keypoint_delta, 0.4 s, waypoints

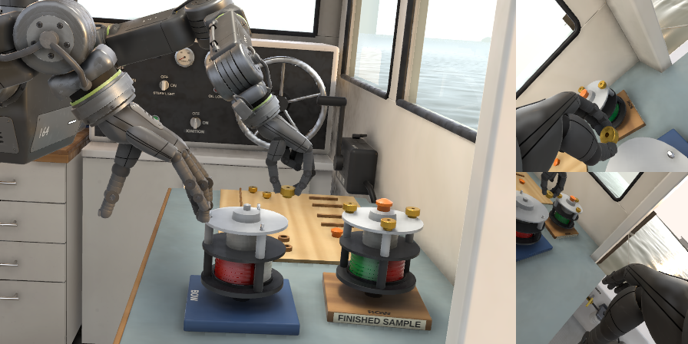R -98 198 643, 0 100 1, 97 0 23, 81, tips 13 -10 103, 18 89 104, 3 90 105, -11 90 102, -24 88 86. L 67 250 979, 0 100 0, -99 0 -11, 17, tips 13 -22 104, 21 -52 106, 6 -50 105, -8 -35 47, -19 -35 42. Base. Camera 467, 2 23 97, 100 -7 0

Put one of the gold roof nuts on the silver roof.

R500500500 L462524448515501503487501497t501489497i499507498m500504499r500500500l500500500 B500500500
